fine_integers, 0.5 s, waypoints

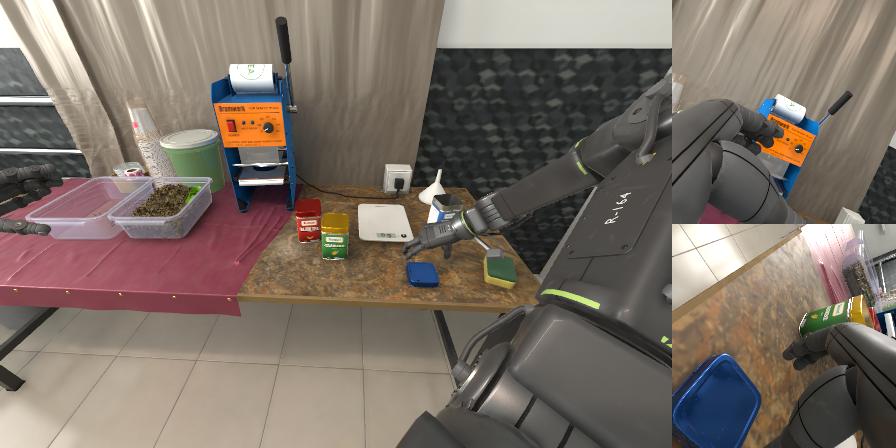R 331 -560 75, 24 -24 -94, 71 71 0, 81, tips 12 -11 103, 20 89 104, 5 90 105, -9 34 55, -18 33 50. L 588 24 350, -21 -97 -16, -88 25 -39, 81, tips 13 10 103, 18 -89 104, 3 -89 105, -11 -90 102, -24 -88 86. Camera 118 -61 514, 61 -55 -57, -67 -74 0
33118,-56002,7472,10757,25975,-1879,8060,1244,-1068,10290,2001,8937,10379,491,8988,10499,-871,3406,5513,-1775,3279,4987,58762,2369,35012,8766,-17015,12635,8060,1263,1029,10332,1775,-8898,10427,336,-8947,10526,-1056,-9014,10208,-2362,-8787,8574

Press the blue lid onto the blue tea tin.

32927,-56072,1333,10760,25979,-1880,8060,1159,-1088,10282,1938,8994,10400,488,9031,10498,-880,3402,5449,-1818,3278,4993,58772,2370,35001,8757,-17006,12651,8060,1263,1029,10332,1775,-8898,10427,336,-8947,10526,-1056,-9014,10208,-2362,-8787,8574
